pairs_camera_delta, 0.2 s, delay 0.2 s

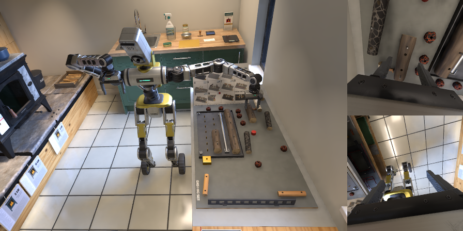R -365 -145 1422, 9 80 60, -99 4 9, 110. L 534 -60 1571, 9 80 59, -99 4 10, 67. Base. Camera 1037, -9 -80 -60

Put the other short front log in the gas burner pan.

R: position x=+0 y=+0 z=+0 | L: position x=+0 y=-2 z=+3 rotation rx=+0.1 ry=-0.1 rz=+0.0
